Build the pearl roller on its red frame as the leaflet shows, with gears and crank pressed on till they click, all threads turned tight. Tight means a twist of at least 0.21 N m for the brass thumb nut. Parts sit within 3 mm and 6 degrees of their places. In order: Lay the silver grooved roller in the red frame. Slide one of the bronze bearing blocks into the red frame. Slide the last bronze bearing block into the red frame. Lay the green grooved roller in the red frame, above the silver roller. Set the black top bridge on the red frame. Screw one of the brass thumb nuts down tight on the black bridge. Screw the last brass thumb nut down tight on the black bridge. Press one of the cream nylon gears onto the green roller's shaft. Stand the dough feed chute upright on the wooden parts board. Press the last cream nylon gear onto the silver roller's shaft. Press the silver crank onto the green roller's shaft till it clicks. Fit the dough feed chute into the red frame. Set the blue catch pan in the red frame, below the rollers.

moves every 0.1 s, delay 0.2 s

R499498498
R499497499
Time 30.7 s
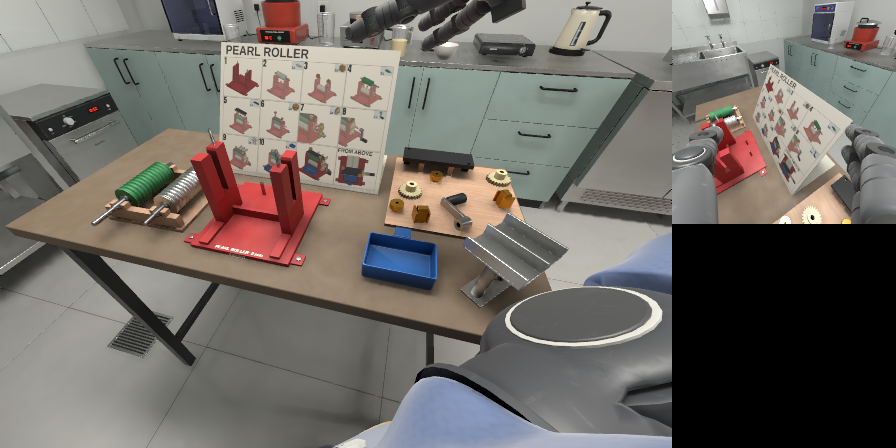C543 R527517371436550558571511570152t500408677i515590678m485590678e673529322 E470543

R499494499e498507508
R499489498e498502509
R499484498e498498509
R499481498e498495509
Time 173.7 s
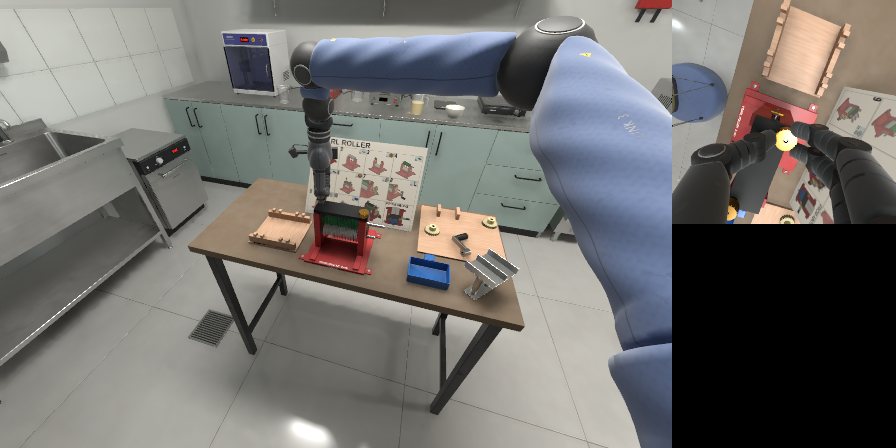C539 R491615423500600500499500600016t500480676i515517677m485518677e580518362 E502539

R501500499500497500500t500498500i500502500m500502500e496491498
R501500499500495500500t500497500i500503500m500503500
R500500499500490499500t500496500i500505500m500505500e497502501
R500499499500481499500t500492500i500510500m500509500
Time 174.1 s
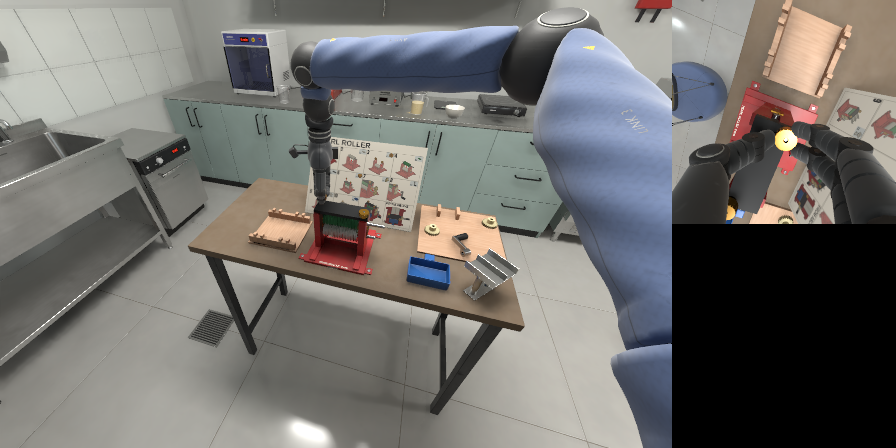C539 R491615423500600500496500600021t500477676i515520677m485520677e579513361 E502539

R500499499500468500500i500511500
R499499499500456500500i500507501m500505501
R499498499500452500500i500502501e493488497
R499498499500451499500
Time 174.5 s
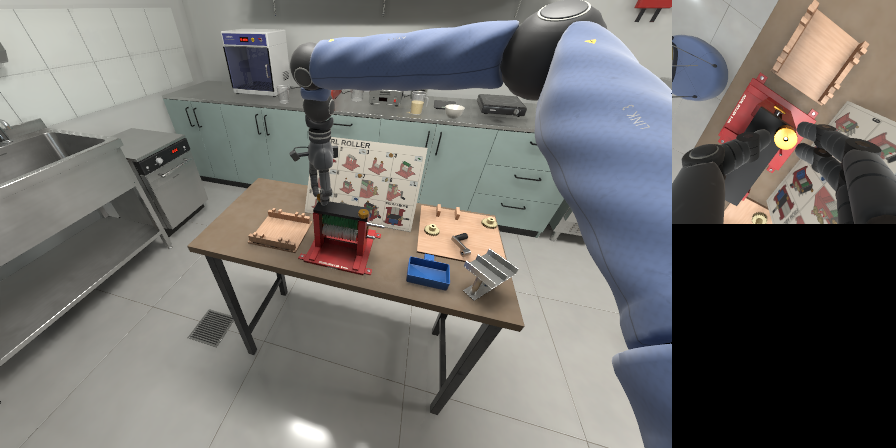C539 R491616423500600500459500591037t500469676i515530677m485529677e579512360 E502539

R499498499501451499500
R499498500501451500500t500500501e493487496
R500499500500451500500
R499498500500452500500e491486496
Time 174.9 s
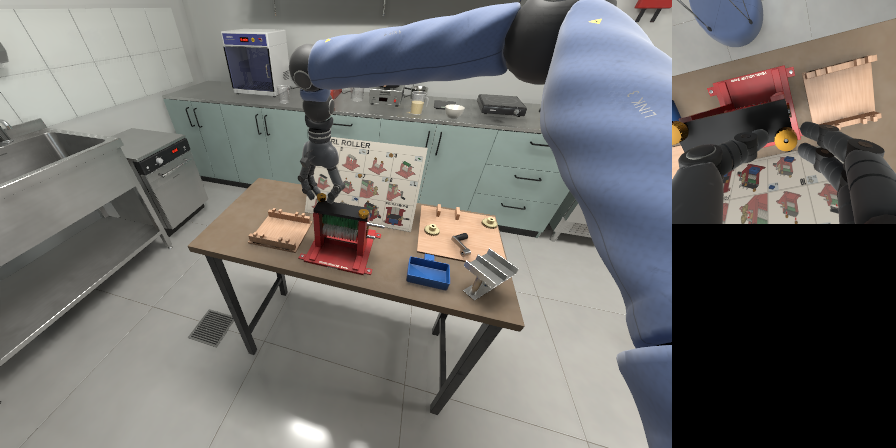C539 R491615423500600500408500538039t500469676i515530678m485530678e576505358 E502539

R499499500500451500500
R498498499500451500500
R498499499500451500500e488486494
R498498499501450500500
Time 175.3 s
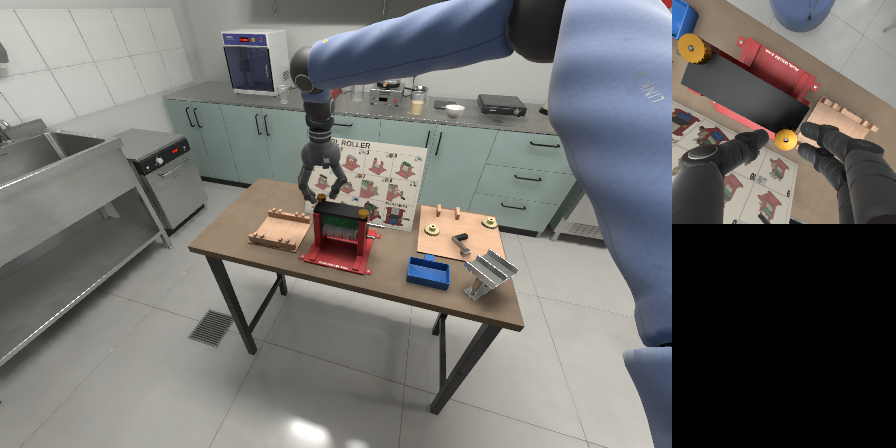C539 R491616424500600500406500465039t500469677i515530678m485530678e573498355 E502539

R498498499501450500500
R498498499501450500500e485484493
R498499499500449499500
R498498499501447499500
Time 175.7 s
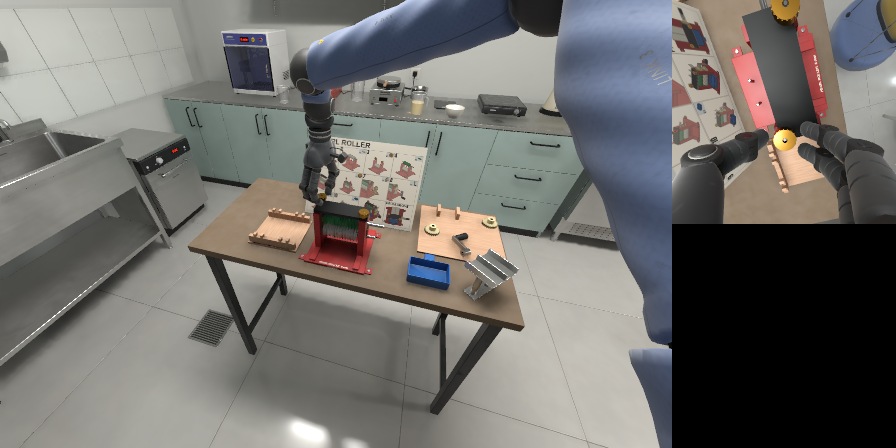C539 R491615424500600500457500410039t500469677i515530678m485530678e568490352 E502539

R498498499501446500500
R499498498500447500500e483484491
R499498498500447500500
R498499498500446500500
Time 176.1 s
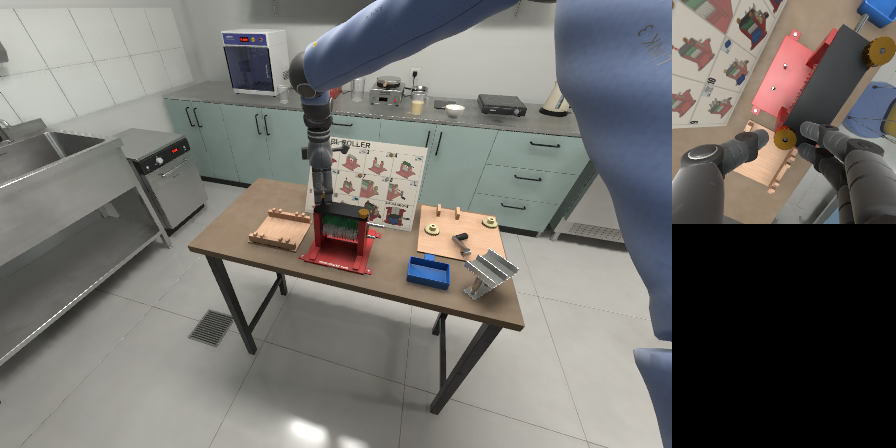C539 R491615424500600500536500407039t500469677i515530678m485530678e561481347 E502539

R498499498500446500500
R498498498500446500500e478486489
R499498498501447500500
R499498498501450500500
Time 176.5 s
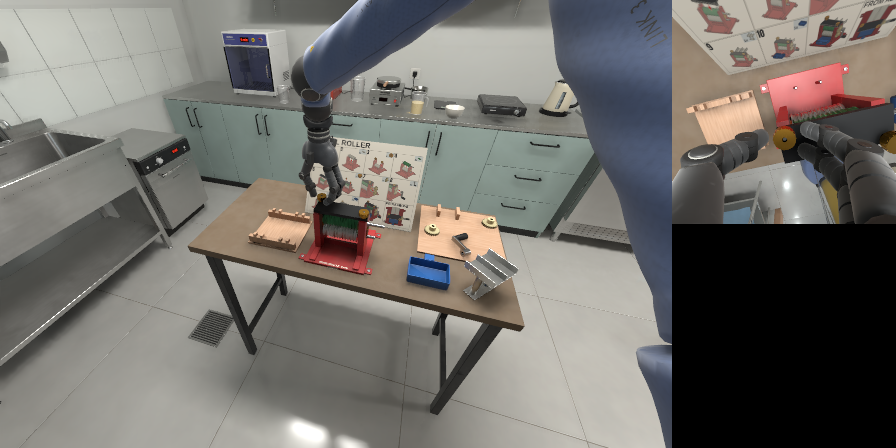C539 R490615424500600500593500464039t500469677i515530678m485530678e552474341 E502539

R500499498500452500500e492499498
R500498499500453500500e501504503
R500499499500453500500e502504504
R500499499500461500500e500503503
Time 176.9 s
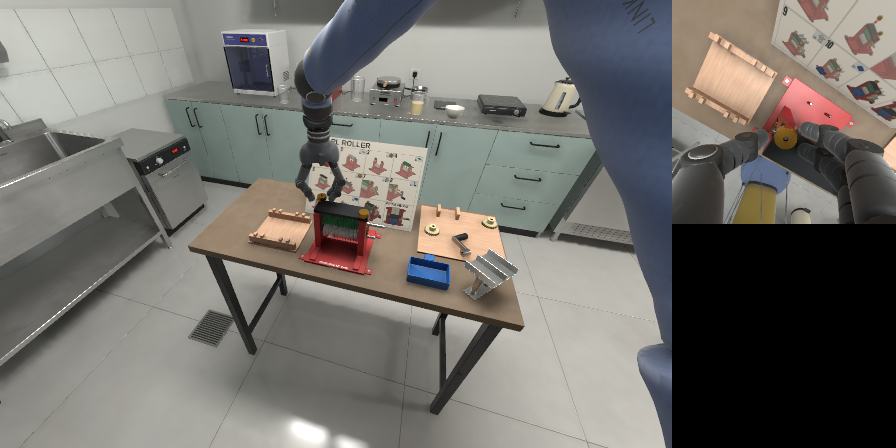C539 R491615423500600500592500539039t500469677i515530678m485530678e548470339 E502539

R499499498500479500500
hold
hold
hold
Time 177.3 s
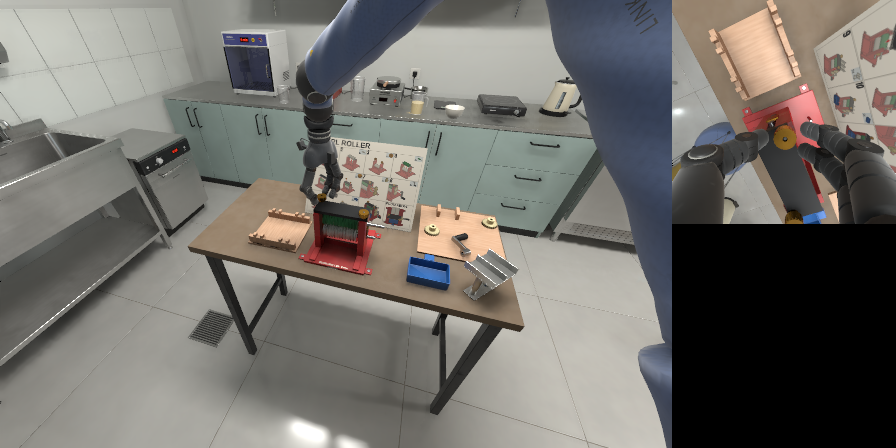C539 R491615423500600500566500576039t500469677i515530678m485530678e548470338 E502539

Rt500508500i500493500m500493500e503507505
R498498498t500513500i500488500m500488500
Ri500488500m500488500e503506505
R498498499500504500500t500508497i500494498m500494498
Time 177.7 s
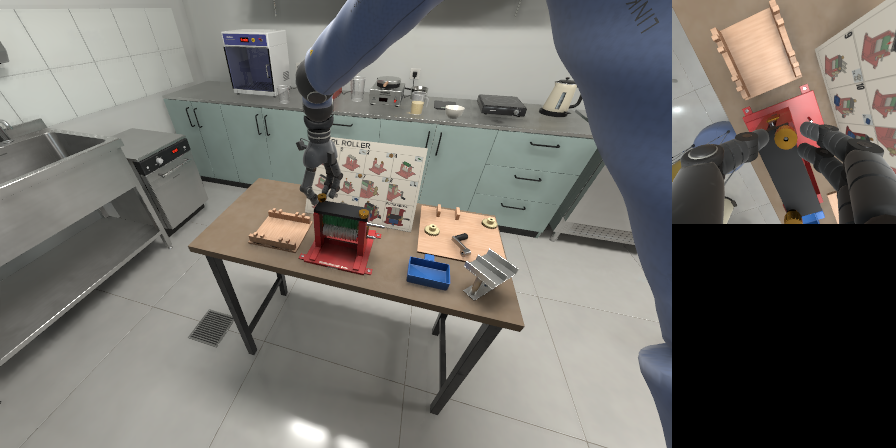C539 R491615423500600500566500575032t500472677i515527678m485527678e549471339 E502539

R498499499500523500500t500515493i500488495m500489495
R498499499500543500500t500517492i500486494m500488495
R498499500500552500500t500519492i500484494m500486495
R498498500500555500500t500524488i500480492m500483493
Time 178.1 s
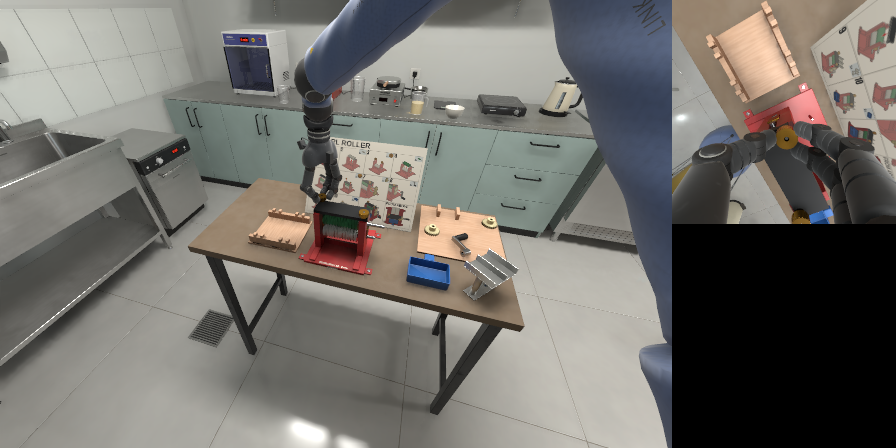C539 R491615423500600500582500557017t500480676i515521678m485519677e554474342 E502539

R499498499500555500500t500525488i500479492m500482493
R499498499500554500500t500526488i500478492m500482493
R500498499500553500500t500525488e512521512
R500498499500552500500m500483494
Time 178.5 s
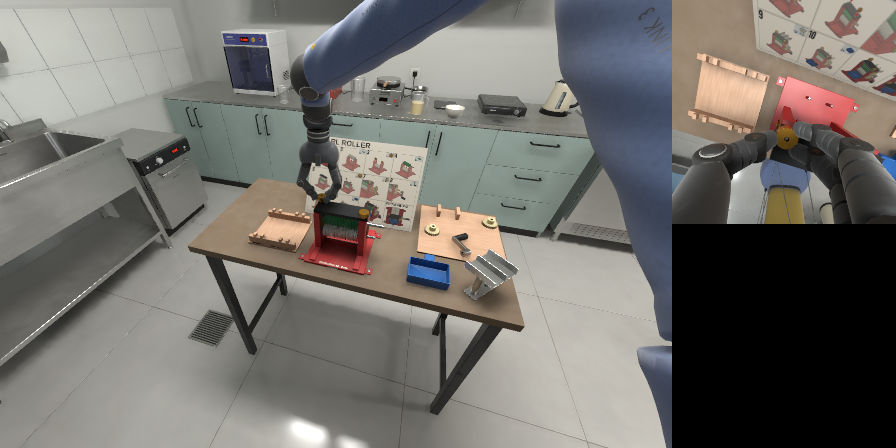C539 R490615423500600500597500478015t500481676i515520678m485517677e563482348 E502539

R500498499499552500500
R500498498499552500500t500524489i500481492m500485494
R500499498500552500500t500523489m500486494e509521511
R500499498500551500500t500523490i500483493m500487495
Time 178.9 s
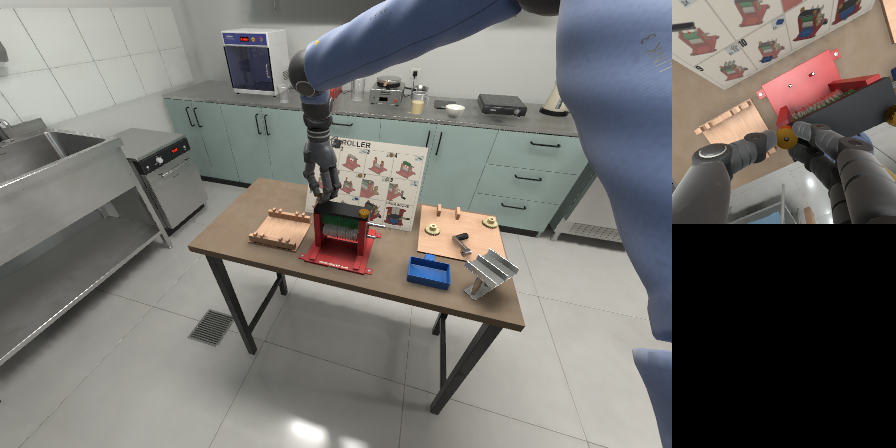C539 R490615424500600500551500414015t500480676i515520678m485517677e569491352 E502539

R500499497500550500500t500522490
R500499497500550500500m500488495e506520508
R500499497499549500500
R500499497499549500500
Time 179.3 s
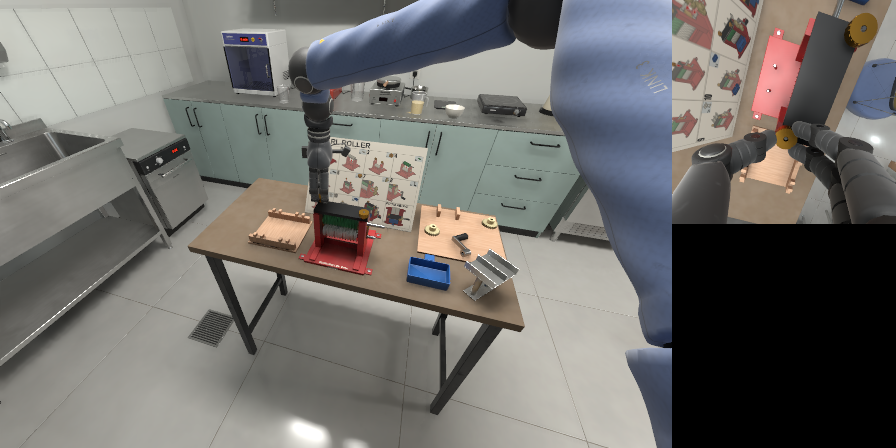C539 R491615424500600501476501403015t500480676i515519677m485517677e574499355 E502539

R499499496500549500500e504518507
R499499496500549500500e503516506
R499499496499549500500e502518507
R499499496499549500500e503518506
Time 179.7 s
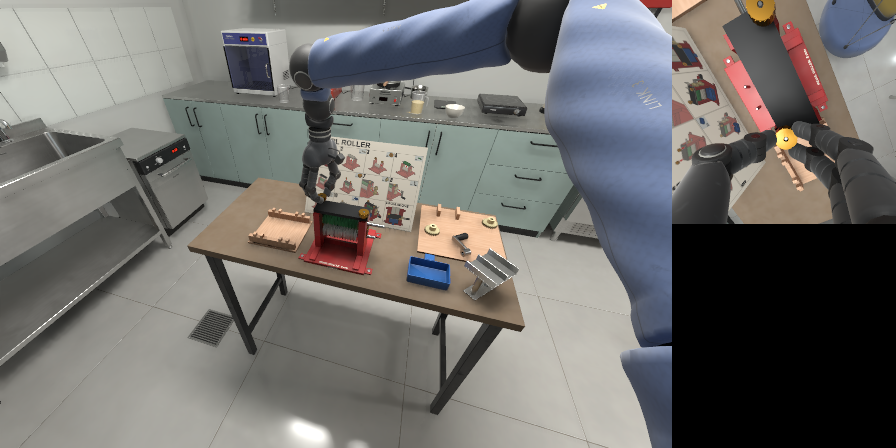C539 R491615424500600501416500446016t500480676i515519677m485517677e577506358 E502539

R498499496500549500500e502518506
R497499496500548500500e501517505
R497499496499548500500e500516505
R497499496499547500500t500523490i500482493m500486495e499515505
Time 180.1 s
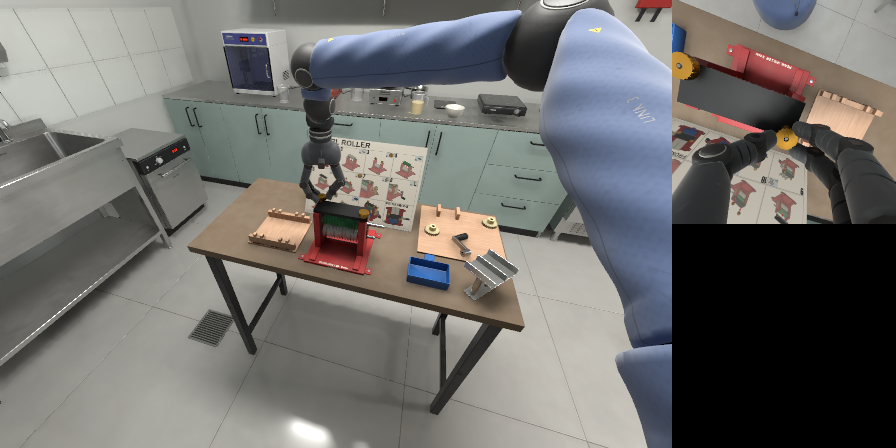C539 R491615423500600501402500518016t500480676i515520678m485517677e579512360 E502539

R497499497500547500500e500514504
R497499497500547500500e499511503
R496499497500547500500e497506502
R496499498500543500500e497503501
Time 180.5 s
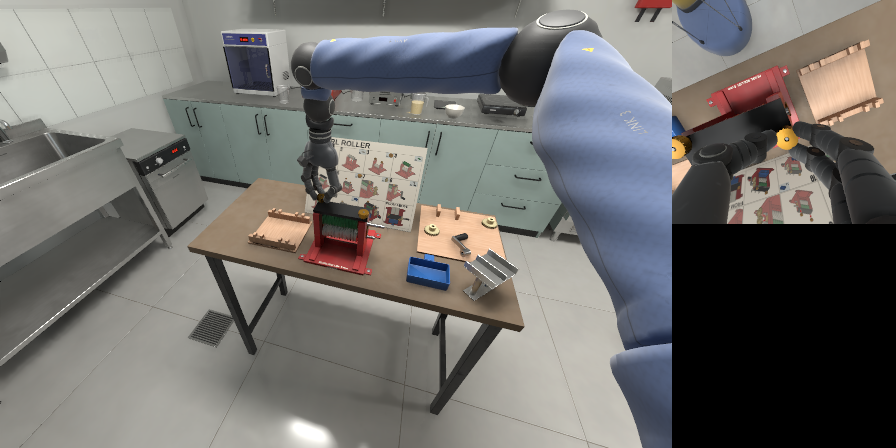C539 R491615423500600500439500579015t500481676i515520678m485517677e580517361 E502539

R497499498500527500500e497502501
hold
R497499499500501500500t500519492i500483494m500488496
Rt500520491i500483493m500487495
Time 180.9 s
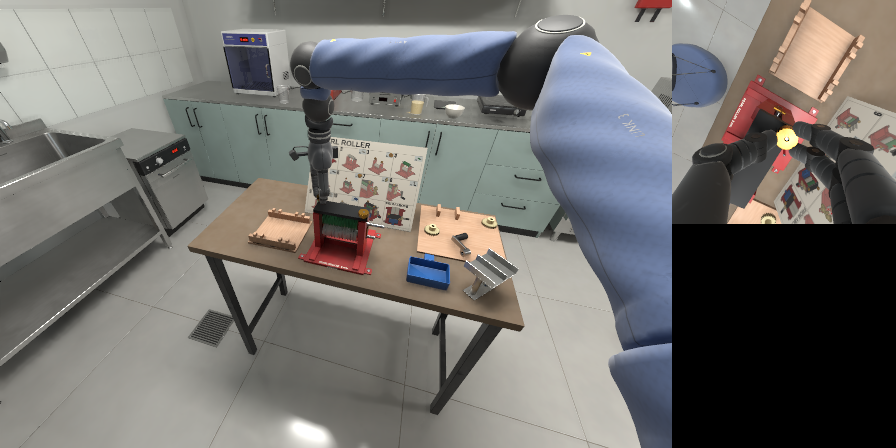C539 R491615423500600500486500599015t500481676i515520678m485518677e579517362 E502539

Rt500516493i500486495m500489496
Rt500506498i500495499m500496499e497499500
R497499499500498500500t500499500i500501500m500501500e496495499
R498499499500496500500t500498500i500502500m500502500e496492498
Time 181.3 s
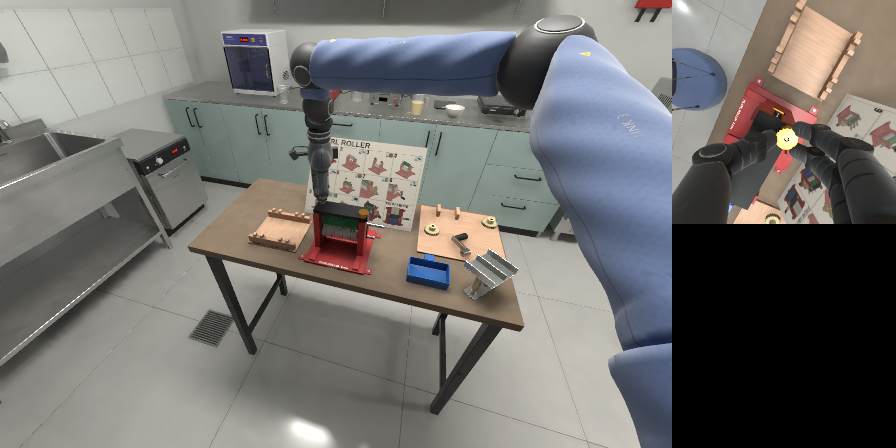C539 R491615423500600500486500599016t500480676i515520678m485518677e579517362 E502539

R498499499500494500500t500497500i500503500m500503500e497493498
R498499498500489500500t500497500i500504500m500505500
R498499498500482500500t500491500i500509500m500511500e499503501
R498499499500469500500i500506500m500512500
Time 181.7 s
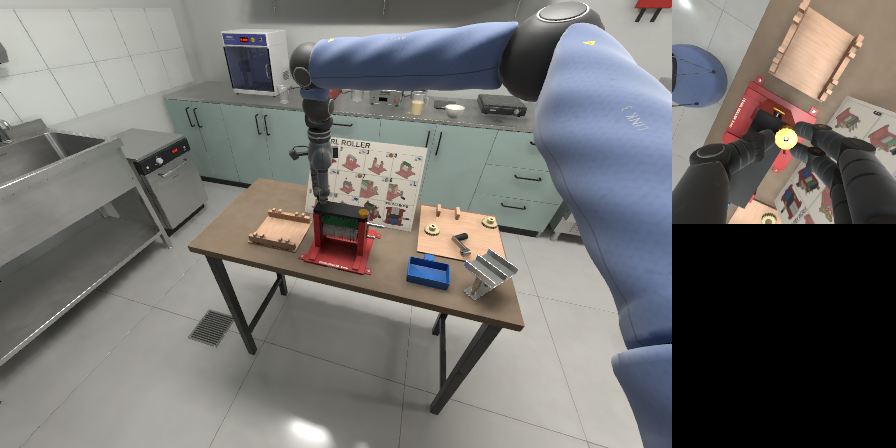C539 R491615423500600500479500598022t500477676i515523678m485520678e579513361 E502539

R499499500500458500500i500504500m500508500
R499498500500453500500m500502500e495487496
R500498499500452500500
R499498499501451500500
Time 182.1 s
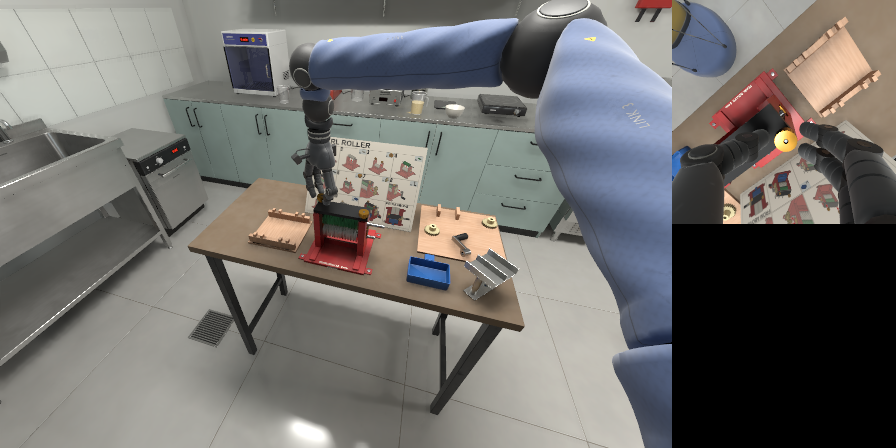C539 R491615423500600500434500575039t500469676i515530678m485532678e578510359 E502539

R499498500501451500500e492488497
R499499500500451499500
R499498500500451499500e489487496
R499498500500450500500
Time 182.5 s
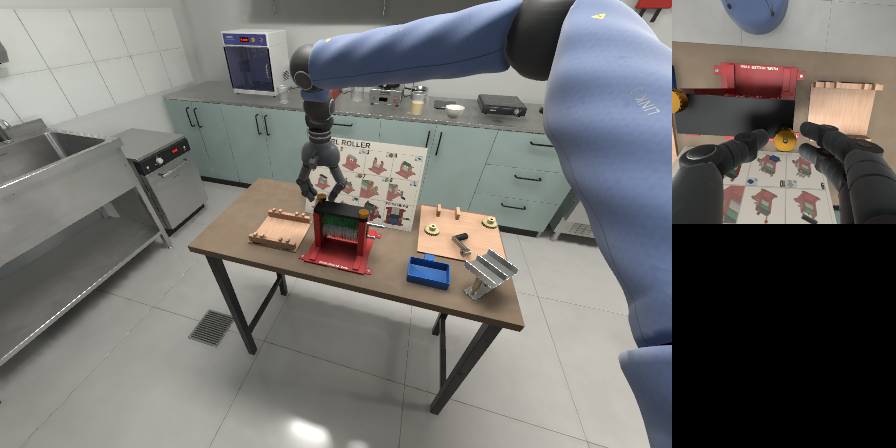C539 R491615423500600500400500510039t500469676i515530678m485531678e575504357 E502539

R498498499500450500500e491485494
R498499499501449500500
R498498499501450500500e488484494
R498498499500450500500
